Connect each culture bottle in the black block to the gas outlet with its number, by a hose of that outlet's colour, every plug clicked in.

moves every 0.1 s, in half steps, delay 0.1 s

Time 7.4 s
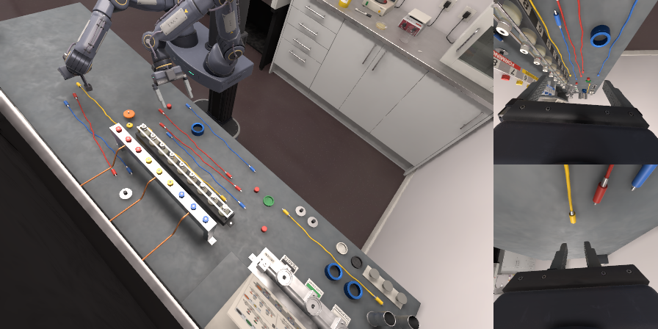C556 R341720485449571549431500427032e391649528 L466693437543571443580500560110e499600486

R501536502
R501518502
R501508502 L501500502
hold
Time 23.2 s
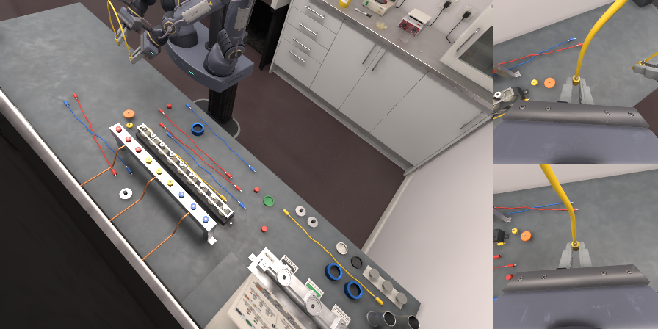C556 R389688513448570451431500572011e413595600 L414681476431571487479498598012e518595494

R501498502
hold
L501498502500498500500
hold
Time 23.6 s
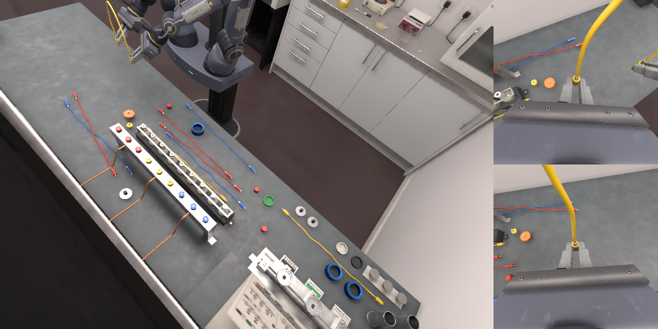C556 R389688513448570451431500573011e413595600 L414681477431571487479498598012e518594494

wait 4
R501500502 L501500502
hold
hold
hold
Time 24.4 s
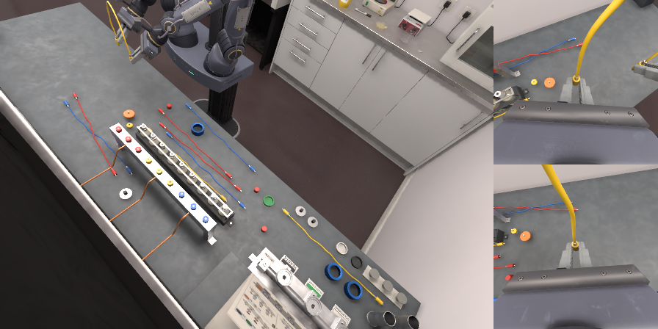C556 R389688513448570451431500573011e413595599 L414681476431571486479498598012e518594494

B500502500
R501500502 B500508500
B500518500
B500527500
B500536500
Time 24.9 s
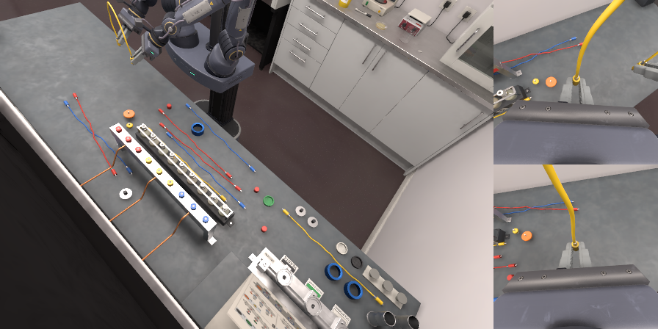C556 R393688510448570451431500573011e418595595 L417681473431571486478499598012e523594490

B500544500
B500551500
B500558500
B500564500
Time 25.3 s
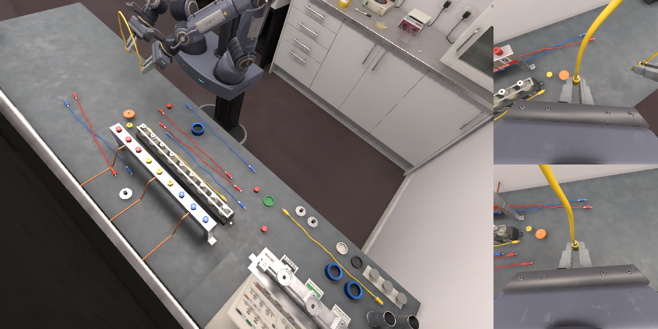C556 R405688498448570451431500573011e428595585 L430681462431571486478498598012e534594480

B500567500
B500569500
B500571500
B501570500
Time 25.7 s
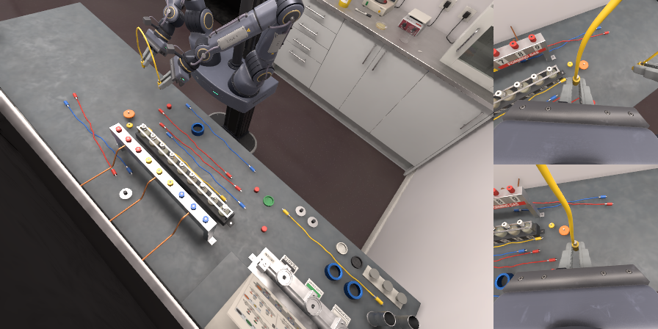C556 R426688479448570451431500573011e449595566 L450681443431571486479498598012e554594461

B501569500
B500568500
B499564500
B500558500
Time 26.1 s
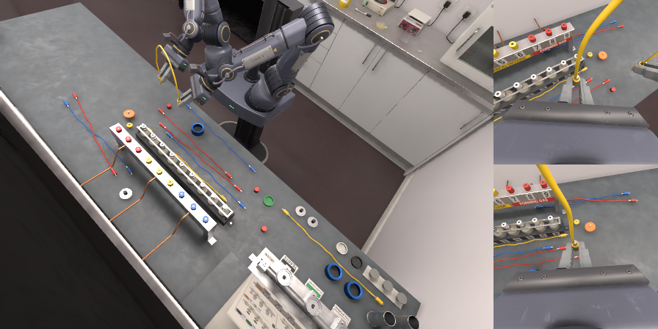C556 R450688456448570451431500573011e476595541 L475681420431571486479498598012e581594436

B500551500
B500545500
B500537500
R501498504 B500527500
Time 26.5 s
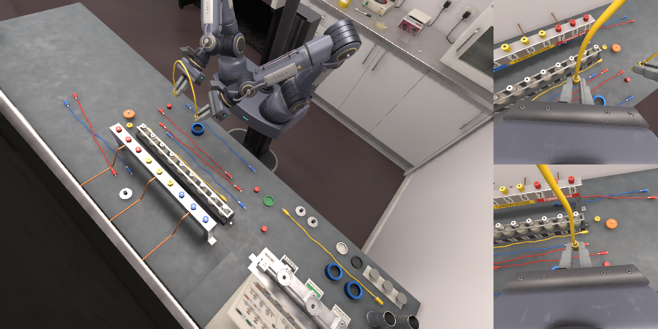C556 R466688442448570451431500573011e490595528 L490681406431571486479498598012e595594423

B500518500
B500509500
hold
hold
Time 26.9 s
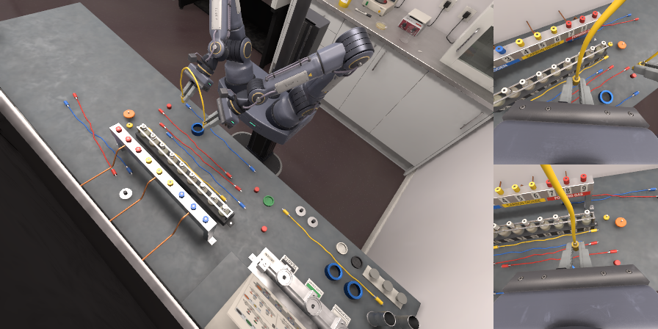C556 R471688438448570451431500573011e494595525 L495681401431571486479498598012e599594419

hold
hold
hold
hold
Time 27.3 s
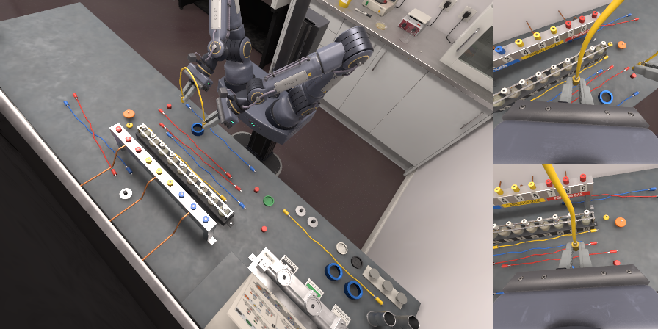C556 R470688438448570451431500573011e494595525 L495681402431571486479498598012e599594420

hold
R497498497 L497500497500506500500
R492498491 L492500491500512500500
R484500482 L483500480500520500500
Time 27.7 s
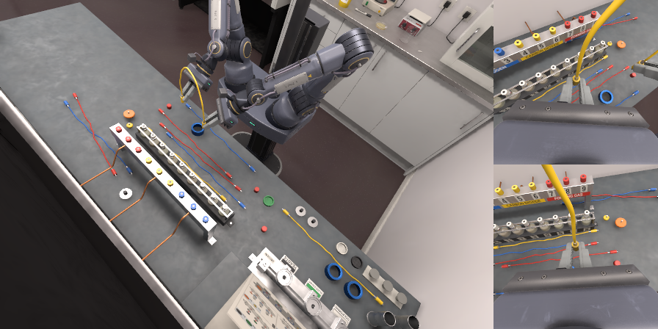C556 R469688437448570451431500573011e493595524 L494681401430571489483498598012e599596416

R477500477 L477500477500528500500
R471500470 L471500470500538500500e497546415
R467498462 L464498462498544501500e492562403
R467500462 L457498458500542503500e485570404
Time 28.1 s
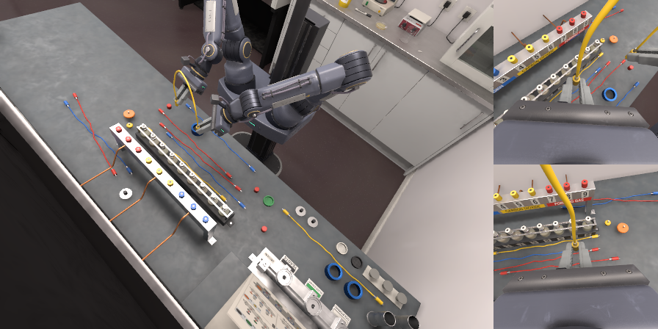C556 R464688431448570451431500573011e491595520 L489682395430571504504498600012e599602404

R470502465 L455500452500536503500
R475504471 L445504450498526501500
R482508476 L437508446498514501500
R484512479 L431510443500506500500
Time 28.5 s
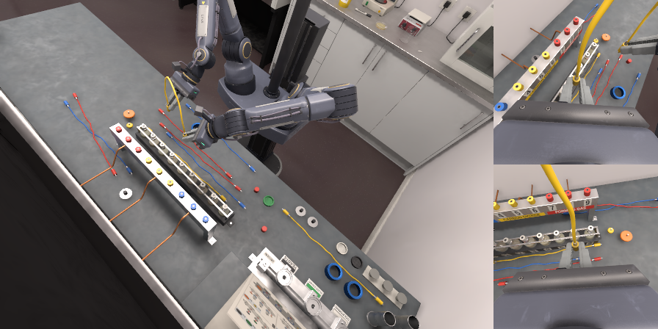C556 R457690423448570451431500573011e485598512 L476683383432570521528498596012e589619384

R486514481 L431510443
R484516479 L431510446
R480522477 L438510456
R474528470 L445510471
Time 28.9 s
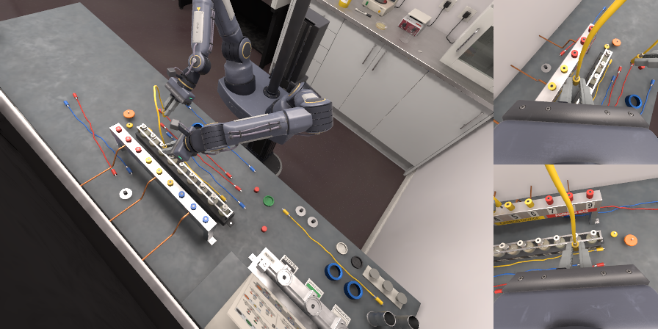C556 R454693419448570451431500573011e483599507 L463685372433571522529497596012e578627380

R468534464 L450512483
R468536464 L459514493
R472536468 L469516501498500501500
R477532477 L479516503
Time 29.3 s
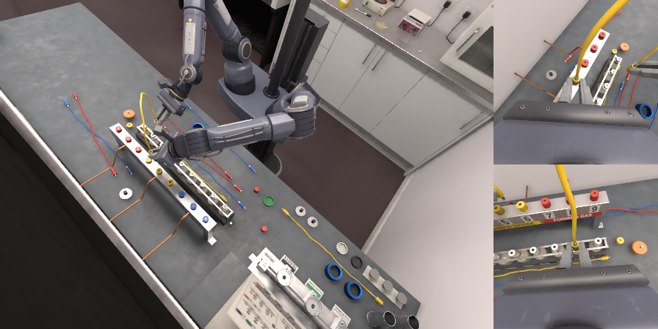C556 R446702411448570451431500573011e476606496 L452689369433571522529498596012e566635379

R484526485 L487516503
R492514491 L494512505
R499508496 L498508504
R500504500
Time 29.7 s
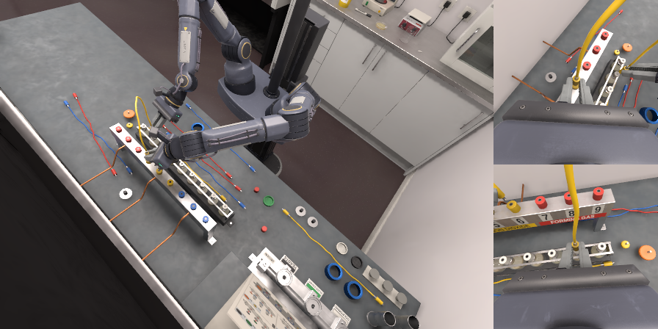C556 R444706408448570451431500573011e473609492 L450692369432570522529498596012e564637379

L501500502
R501498502
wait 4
L503496503
hold
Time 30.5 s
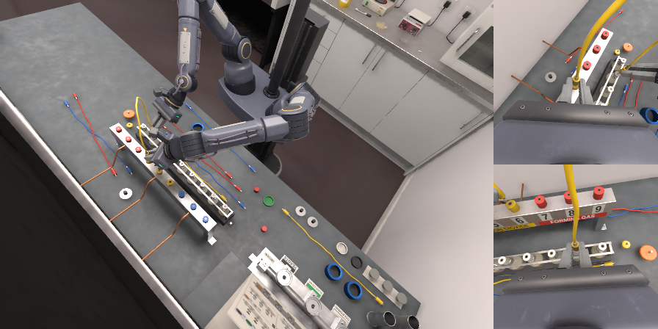C556 R444706408448570451431500573011e473609492 L449692369432570522529499596012e563637379

hold
hold
R501500502 L500500503
R500502503498500501500 L498502504
R498506501 L500506503498500501500
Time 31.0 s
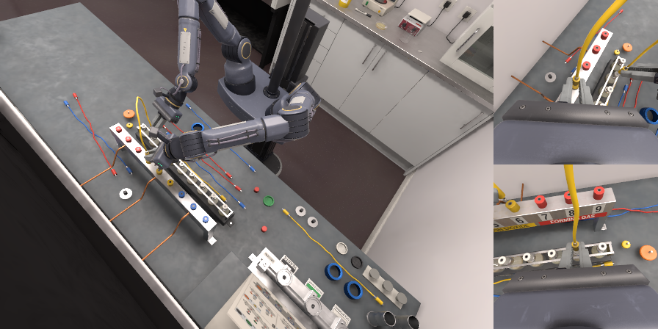C556 R444706408448570451431500573011e473609492 L449692370432570522529498596012e564637379

R500512503498500501500 L503512503
R501516502 L503520503500500500500
R503520503502500499500 L503524503500500497500
R501526504505502496500 L504528502500500494500
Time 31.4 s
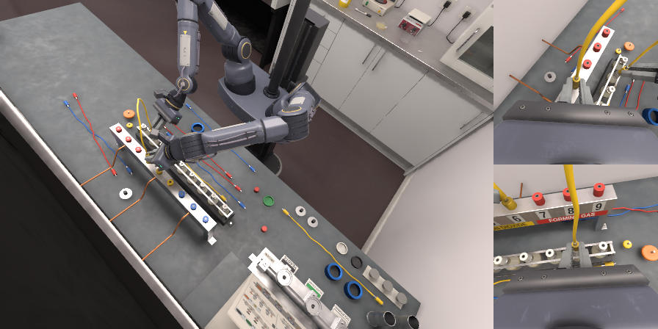C556 R444709408447569450431500573011e471611491 L449695370432570521529499596012e564638379

R500532506 L504538502501502492500
R500536506506500495500 L506546500501502489500
R498540507508500493500 L506550500
L506544500
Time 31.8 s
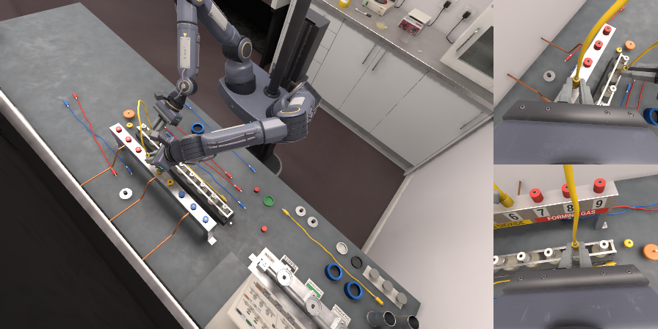C556 R444711408447569451432500573011e470613489 L449696370432570521529499596012e562640378

R498536507
hold
R498534507 L506542500
R500526506 L504532502499500490500
R500516503505500496500 L504520502499500493500
R500504503503500497500 L503506503500502497500
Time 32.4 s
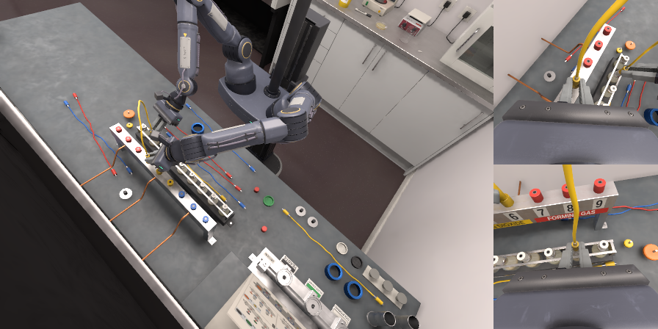C556 R444711408447569451432500573011e470613489 L449696370432570521529499596012e563640378

R501496502500500500500 L501494504500502500500
R501492502 L501490504
L501490504500500500500
hold
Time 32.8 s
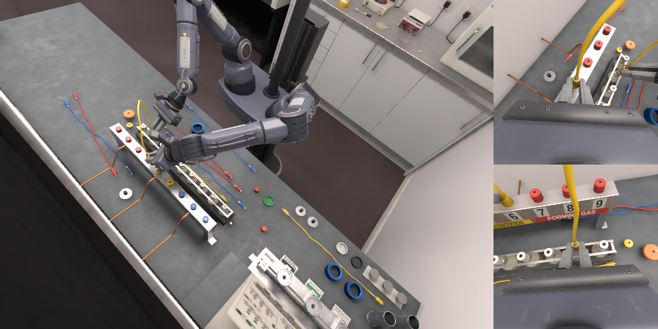C556 R444710408447570451432500573011e471612490 L449696370432570521529499596012e563639378

hold
hold
R501492502498500501521 L503490503501500502520
hold
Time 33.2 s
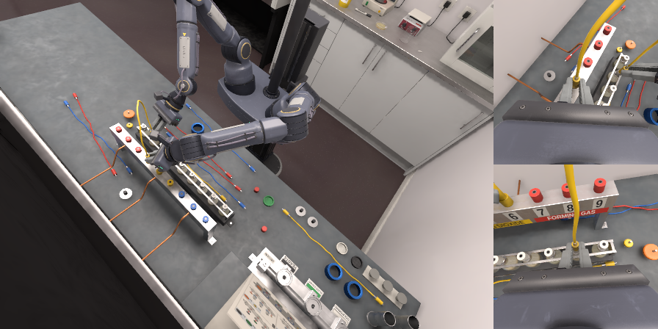C556 R444710408448570451432500573011e471612490 L449696370433571521529499596012e563638378

hold
L501490504500500503500
L503492503
hold
hold
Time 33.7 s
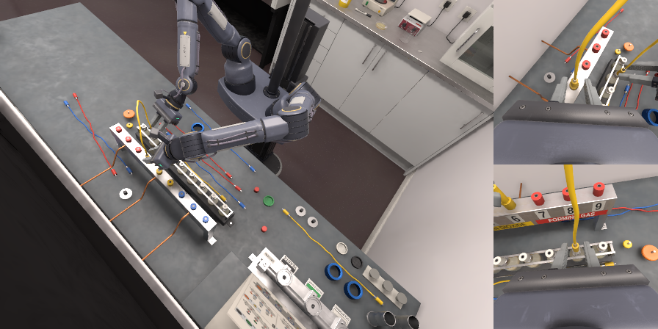C556 R444709408447569450432500573032e471611491 L449694370432570521529499596032e564638379

hold
R504498505 L504498502
R507494508 L508494501
R512488511 L514488498
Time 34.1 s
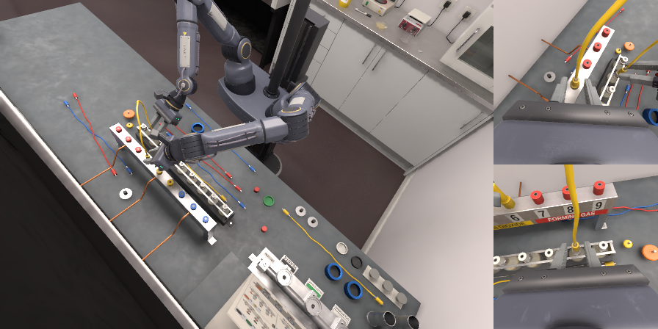C556 R444709408447569451432500573032e471611491 L449695370432570521529499596032e564638378

R517480517 L522480494
R524470524 L532472493
R535460533 L542466493
R541452541 L549464495
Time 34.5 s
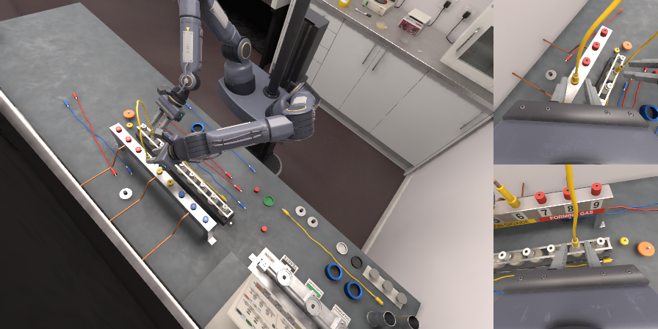C556 R447705412447569451432500573032e474608495 L453691369432570521529499596032e568635378

R544450547 L555464499
R541454547 L561470515
R540460545 L569476530
R536468538 L575482549
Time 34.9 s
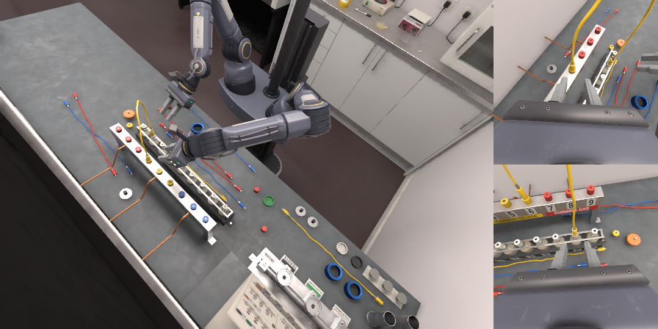C556 R456695421447569450432500573032e481600506 L465684369432570521529499596032e579628379

R532474533 L581486565
R526480530 L583490576e579456532
R525482529 L584494578
R524482527 L582494575
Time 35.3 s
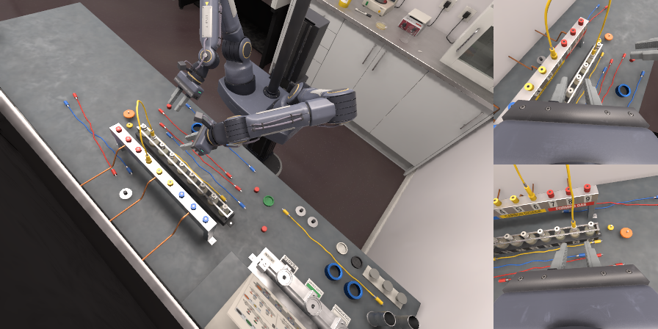C556 R463689429447569451432500573032e489596517 L484681384432570521528499596032e600615387

R521482524 L571494565
R517486520 L553496552
R512492514 L537496536
R507496508 L521498521
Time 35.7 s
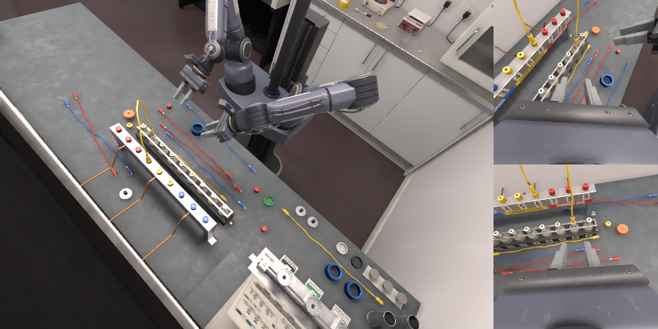C556 R467686433447569451432500573032e492595522 L498680396432570521528499596032e610609396

L509498511
hold
hold
hold
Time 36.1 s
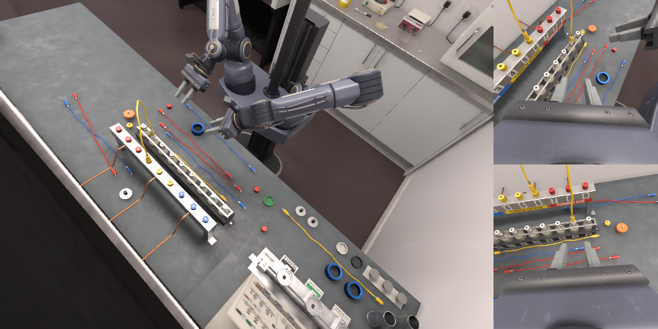C556 R468686434447569451432500573032e492595522 L499680398432570521529499596032e611609396

R500500503504496502500 L504502499499500496500
R497504503511492501500 L509508495495502491500
R493510504520486501500 L515514490491504484500
R490516504527480500500 L519520486489506478500
R488522505535474501500 L525524480483506472500
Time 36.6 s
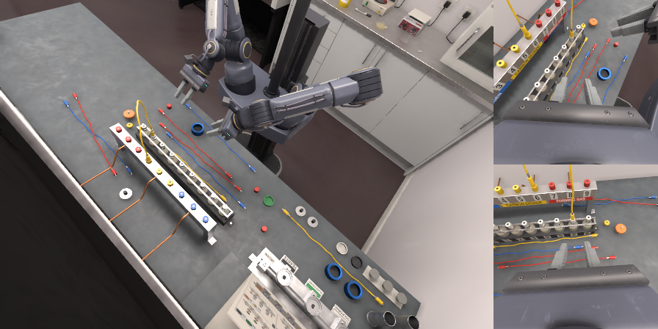C556 R467687434449573453428494569032e492595522 L501682396437575520530500595032e609608397

R486522505541470501500 L531526478482506468500
R487522506541468501500 L531526478482506468500
R487522506541468501500 L531528478481508466500
R485522508542468503500 L533528477481508466500
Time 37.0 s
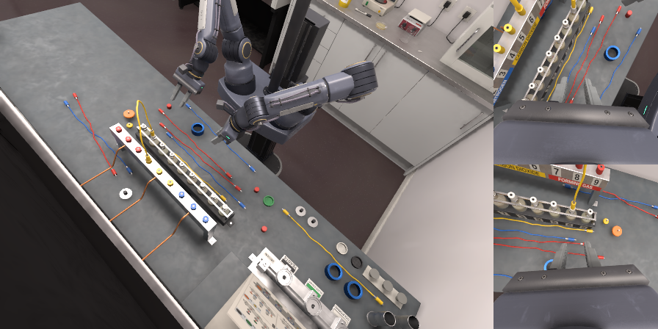C556 R464692434458584465415477548032e488596518 L507687392455589513535504594032e604605399

R483522507542468503500 L531526475482506465500
R485520508542470503500 L533524477484506466500
R484520509542470503500 L531524478482508468500
R484518509541470501500 L531524478482508468500
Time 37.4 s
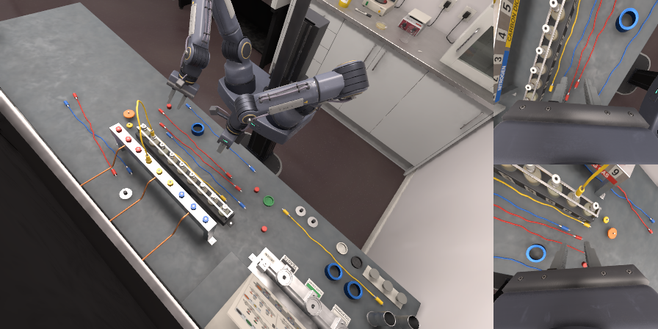C556 R460697436462591484408465519032e482599510 L513693386480598502542507591032e597606398

R483518507541468501500 L531524475481508466500
R483518507540470503500 L531522475482506468500
R483518507540470503500 L531520478482506468500
R483516507542468503500 L531520478481508466500
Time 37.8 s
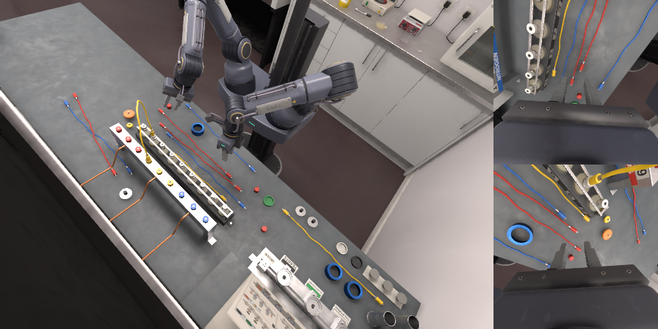C556 R456701437463593504408464487032e477604501 L520699381503599490548507587032e588607397

R481516506542470503500 L530520476481508466500
R481516506540470503500 L531520475482506468500
R480516507541470501500 L531520475482506468500
R481514509541470501500 L530518476482508468500e455524489
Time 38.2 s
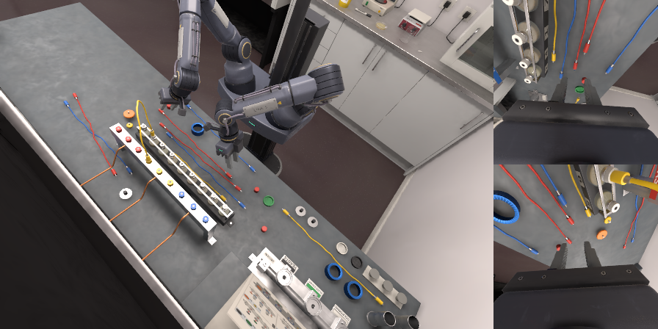C556 R452705438458587525416473452032e473611488 L527704374529592474555506583032e576611395

R481514506541470504500 L530518476482508468500
R483516505540470503500 L528520478482508468500
R483520505537472502500 L527524479484506469500
R484532506528478502500 L521534484487504477500
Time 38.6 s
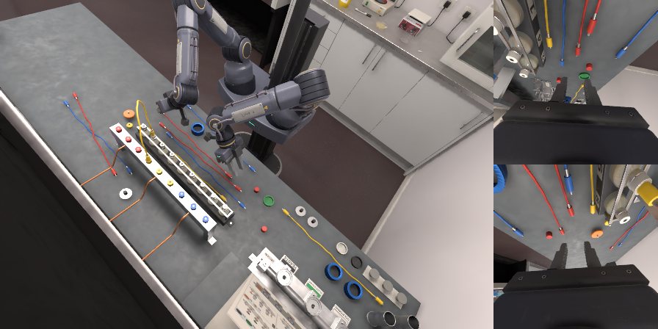C556 R447709439450577540430491430032e472617478 L533708369548579461561502579032e567616393

R490542504520484501500 L515542490491504484500
R496552501511492501500 L510552496495502491500
R498560501 L506562500
R501554502501500502500e486538475 L503556500500500500500
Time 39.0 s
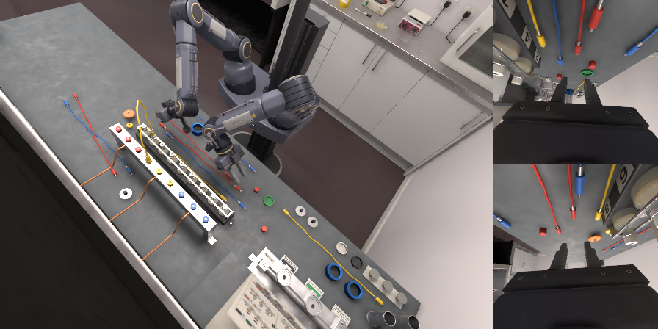C556 R445717440445571544437500422032e471623472 L536717367555571456563500578032e561621392

R501542502 L501542502
R501524502 L501524502
R501510502 L501510502
hold
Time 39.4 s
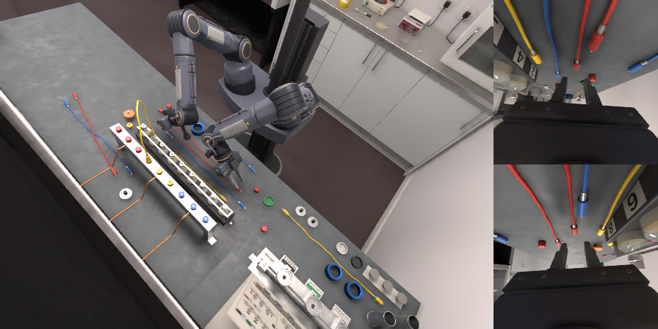C556 R445727440445570545437500422032e469629467 L536727367555571456562500578032e556627390

R501500502
hold
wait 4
R500496503
hold
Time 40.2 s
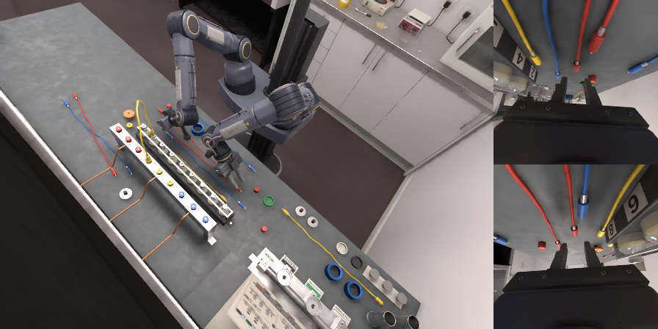C556 R445727440445570545437500422032e469629468 L536727367555571456562500578032e556627390

R501498502
hold
R500500500
R501504502 L501504502
R501512502 L501512502
R501522502 L500520500
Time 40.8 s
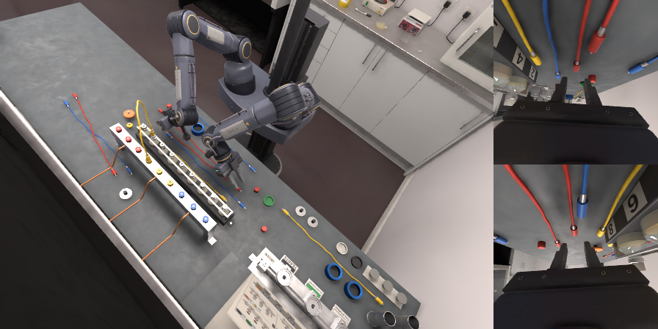C556 R445727440445570545437500422032e469629467 L536727367555571456563500578032e556627390

R500526503 L500526500
R500526503 L501526502
R501524502 L501522502
R501516502 L501516502
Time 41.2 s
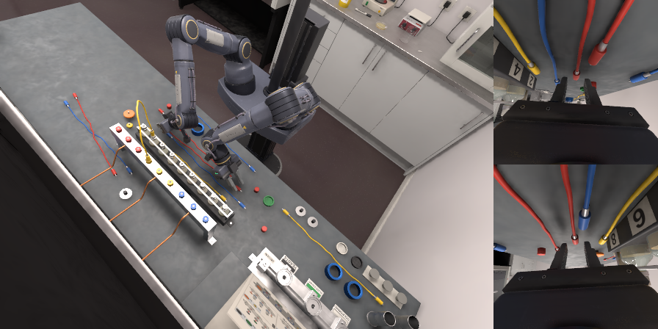C556 R445732440445570545437500422032e469633465 L536732367555571456562500578032e554631389

R501510502 L501510502500502500500e498514491
hold
L501500502500500500500
hold
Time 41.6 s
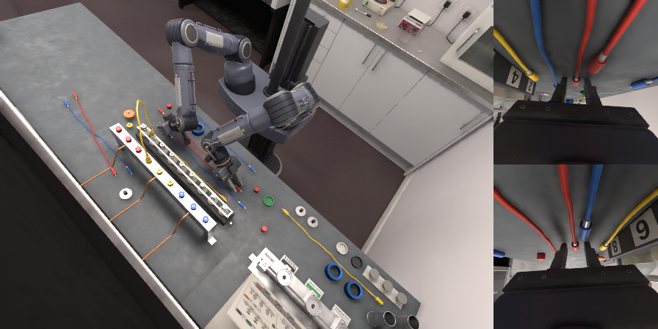C556 R445735440445570545437500422032e468634464 L536735367555571455563500578032e553633387

hold
R501498502500500500468 L501500502500500500468
hold
hold
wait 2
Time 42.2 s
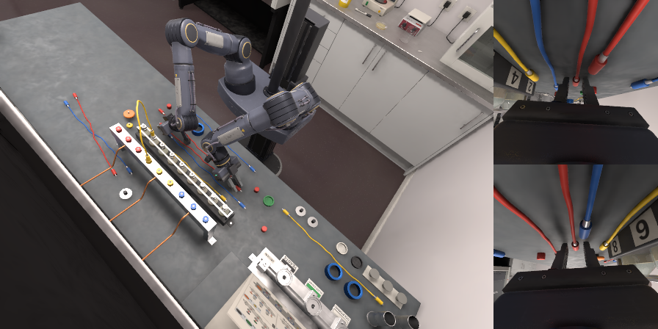C556 R445735440445570545437500422022e468634464 L536735367555571456563500578018e553633387

hold
hold
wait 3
R503492500496500495500 L500492503503500503500
R504484499492500491500 L498482504507500508500
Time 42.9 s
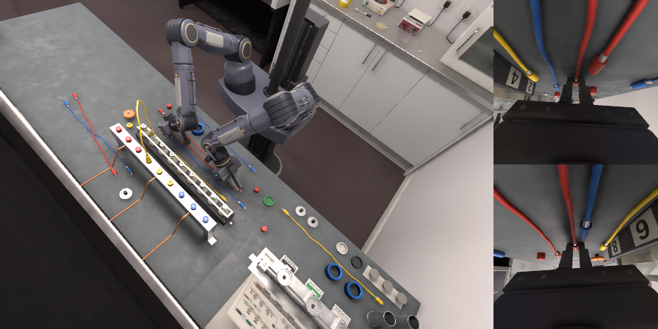C556 R445735440445570545437500422011e468634464 L536735367555571456563500578011e553633387

R507470496487500485500 L494468508512500516500
R512458492481500479500 L489458509517500522500
R518446490476500470500 L486448515524500530500
R522438483472500466500 L480438517528500534500
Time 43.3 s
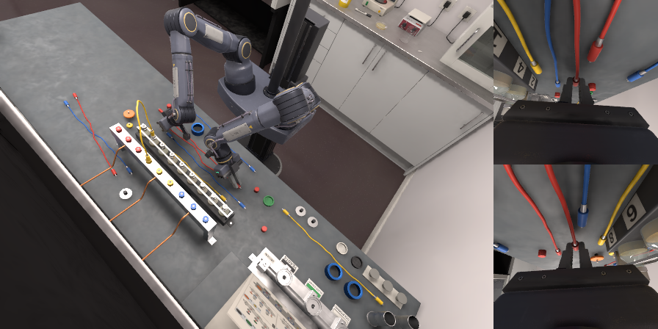C556 R446730439453579538437500422011e466628472 L534729368547580462563500578011e561626387

R525434480470500463500 L476432521530500537500
R528436481470500463500 L473436524529498539500
R522440483470502465500e487480579 L470442524526492538500
R514446485472506468500 L472450522519486537500
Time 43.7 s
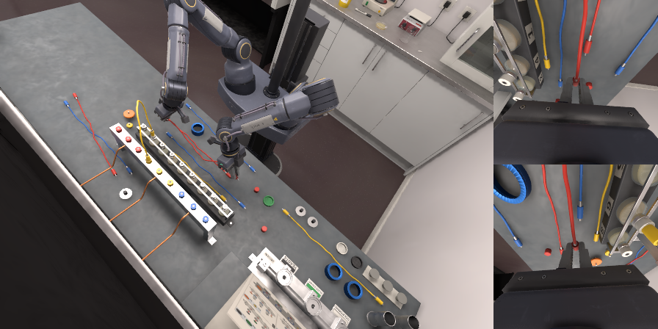C556 R452716435476595519437500422011e464618490 L529716372523595480563501578011e580616389

R504456489475508474500 L470460521511476533500
R496464493477510480500 L469470522504468531500
R492470494477512483500 L468476521500460530500
R490472498477514483500 L469478519497458530500
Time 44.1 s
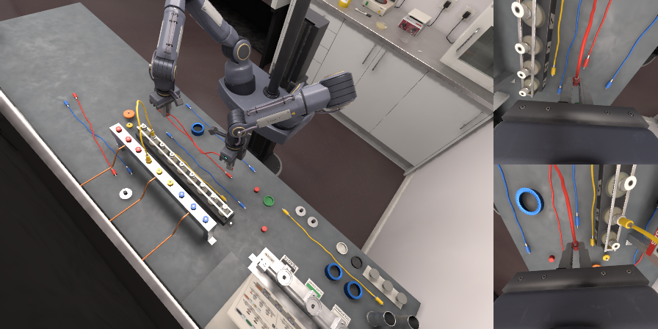C556 R453706432495600501433497426011e462615503 L522707376500600491548508588011e590611392

R489472496478514484500 L468478521497458530500
R489470496478514484500 L469478519497460530500
R489470496478514484500 L471478518497460530500
R489470496478514484500 L471478518497460530500
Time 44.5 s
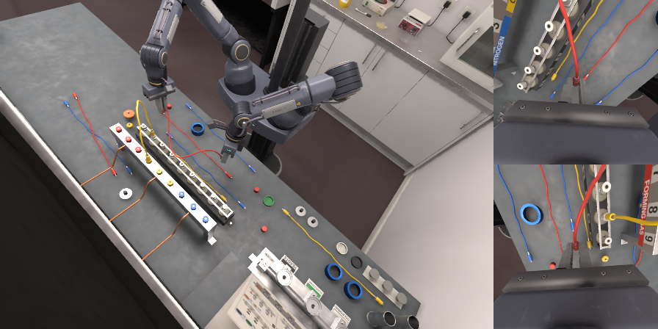C556 R450700431508598482424494435011e462614514 L515702381480597485512518598011e593605400

R489470496478514484500 L469476519497458530500
R489470496478514484500 L471476518498458528500
R488470495478514484500 L472476517498458528500e491486524
R488468495478514484500 L471476515497458530500e489486523
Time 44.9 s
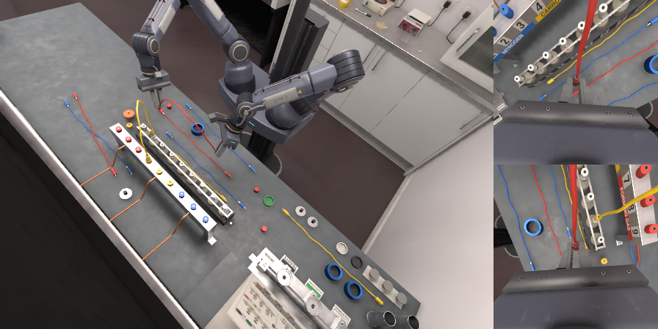C556 R447694430515593468418494443011e462614519 L509698384468592476482519597011e593602405

R489470496478514484500 L472476517497458530500
R489468496478514484500 L472476517497456530500
R487468498478514484500 L474474515497456530500
R486468496478514484500 L475476514497458530500
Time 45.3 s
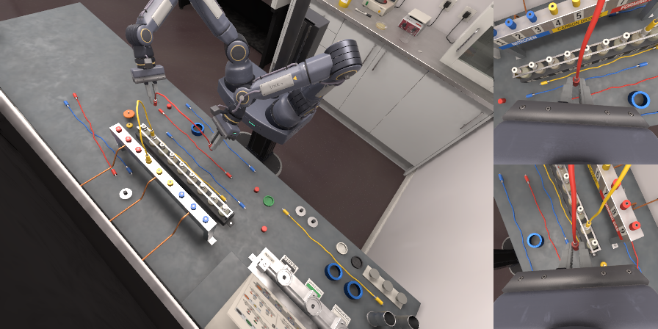C556 R444688429521585451412495453011e462615526 L502693387459583462450514585011e590599410

R484472488481512487500 L477480510497462527500
R477478477482510489500 L478486506499468523500
R468488461488508492500 L483492496499476517500
R461496447493504495500 L489502488499484511500
